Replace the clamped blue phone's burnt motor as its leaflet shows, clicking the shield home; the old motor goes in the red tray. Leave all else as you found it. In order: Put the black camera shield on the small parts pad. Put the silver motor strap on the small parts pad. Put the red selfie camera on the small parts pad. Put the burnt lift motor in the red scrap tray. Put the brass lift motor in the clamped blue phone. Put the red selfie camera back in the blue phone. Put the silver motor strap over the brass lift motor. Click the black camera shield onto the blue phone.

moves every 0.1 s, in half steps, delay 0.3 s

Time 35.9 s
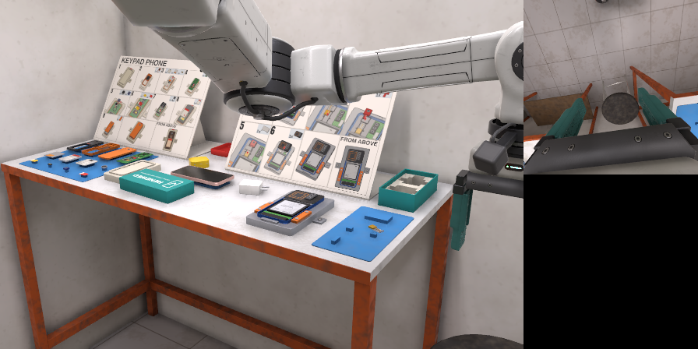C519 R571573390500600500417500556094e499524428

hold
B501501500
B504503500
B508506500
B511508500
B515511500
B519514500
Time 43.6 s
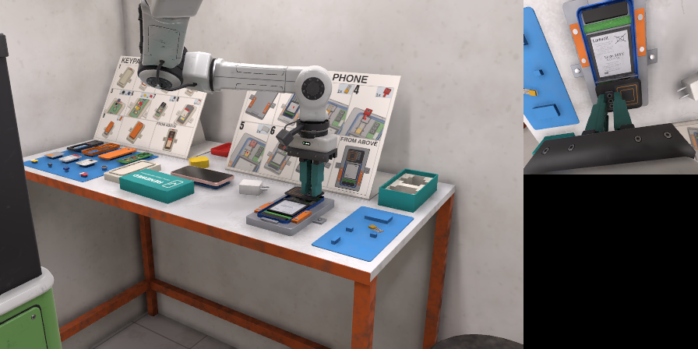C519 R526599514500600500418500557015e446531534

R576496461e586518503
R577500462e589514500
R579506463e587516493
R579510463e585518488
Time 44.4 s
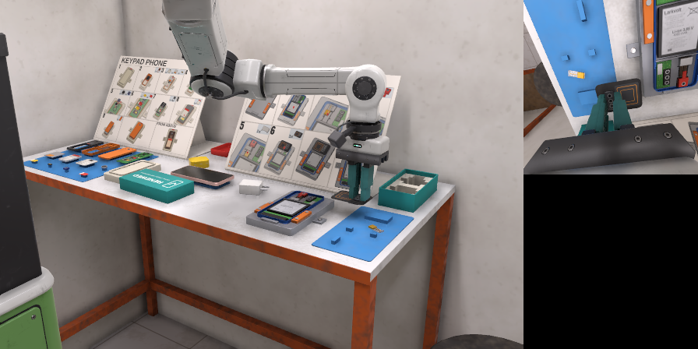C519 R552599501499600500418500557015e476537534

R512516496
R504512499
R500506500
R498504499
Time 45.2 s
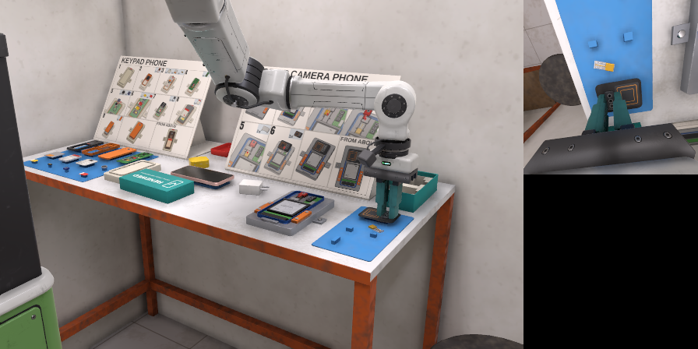C519 R564605496500600500418500557015e488541529

R500502500500500500500
hold
hold
hold
hold
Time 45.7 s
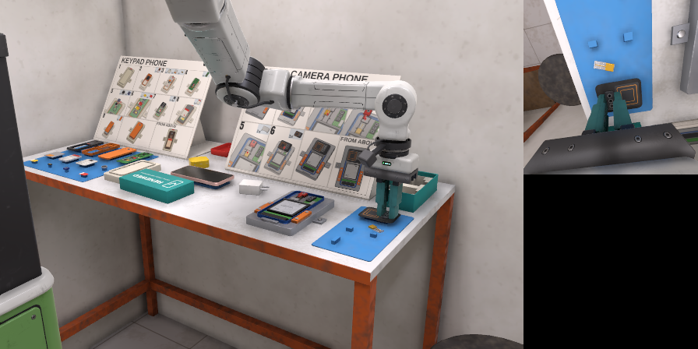C519 R564605496500600500418500557015e488541529

hold
hold
hold
R500496500
R500490500
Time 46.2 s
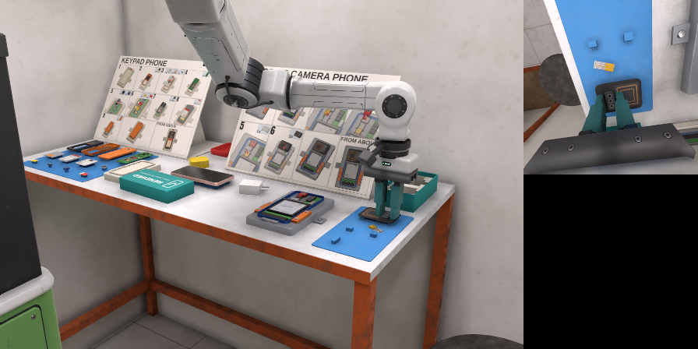C519 R564606496500600500418500557024e488541529

R496484501
R486480503
R466476513
R440474525e437484522
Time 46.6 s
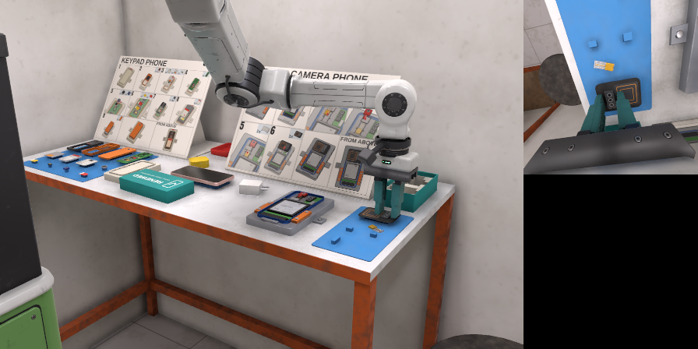C519 R564604496500600500418500557024e488540529

R417476536e411480523
R402482541e394480517
R396490541e386478510
R393496542e383472505
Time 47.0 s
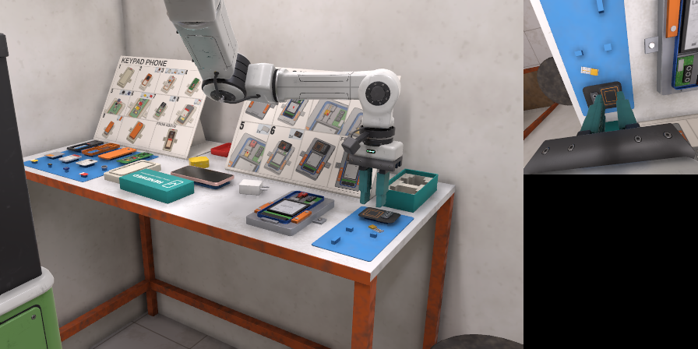C519 R554599500500600500418500557024e481538532

R398502542
R405506538
R423510530
R448512520
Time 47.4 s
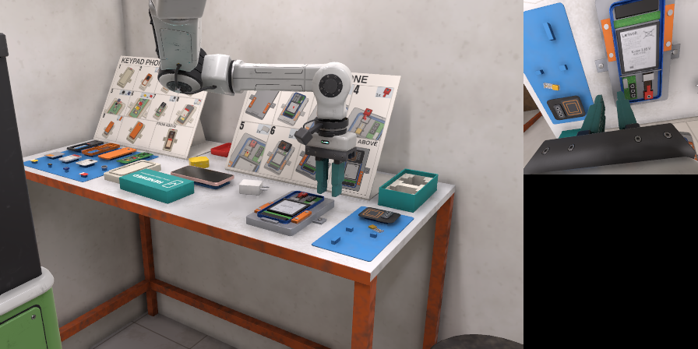C519 R532598509500600500418500557024e457533535

R475510510
R490504505
hold
R500500500
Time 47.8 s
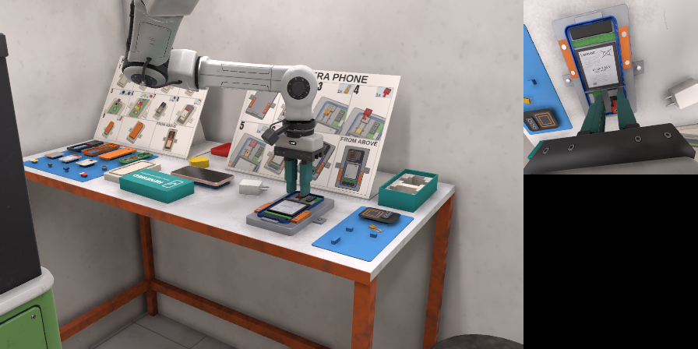C519 R518600515500600500418500557024e439529532

hold
R500504500
R500508500
R502512501
R502512501
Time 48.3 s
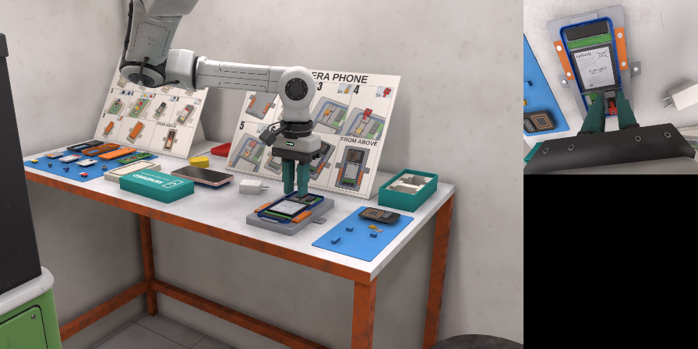C519 R518600515500600500418500557024e438529532

R500508500
R500504500
R500502500
hold
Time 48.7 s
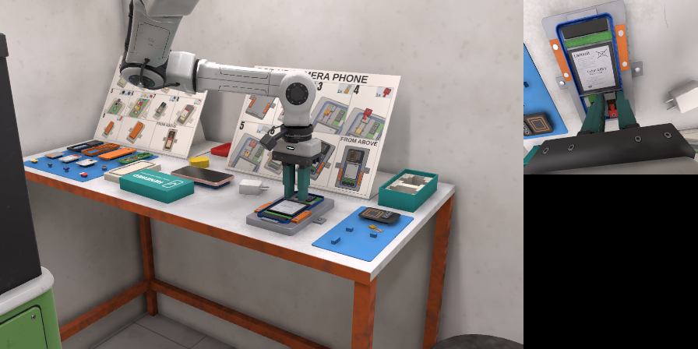C519 R518603515500600500418500557024e438530531

R499500497500500500476
hold
R500500500
hold
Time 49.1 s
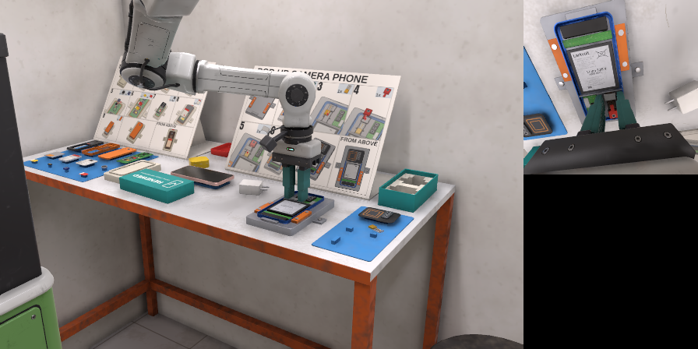C519 R518603515500600500418500557024e438530531

hold
hold
hold
hold
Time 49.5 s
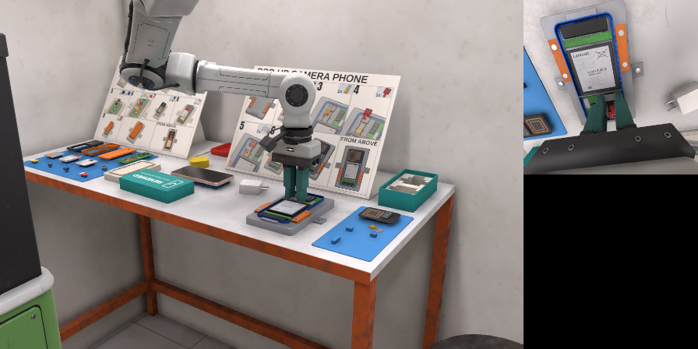C519 R518603515500600500418500557019e438530531

R500496500
R500492500
R500486500
R501482498
R508482490
R520484480e522500510
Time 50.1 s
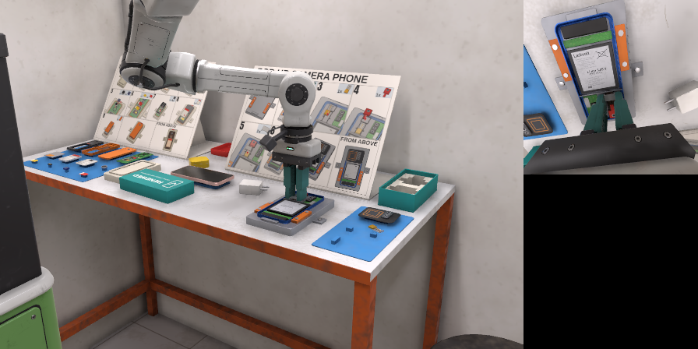C519 R518603515500600500418500557018e438530531

R537486462e545512512
R551488448e563524508
R559492436e576534502
R564496436e582536498
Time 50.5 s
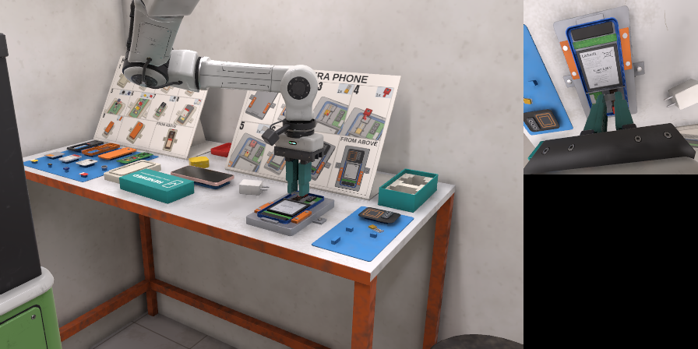C519 R520599513500600500418500557018e440529533

R564502434e586536493
R564504434e586536486
R562508433e583534481
R562512435e581534476
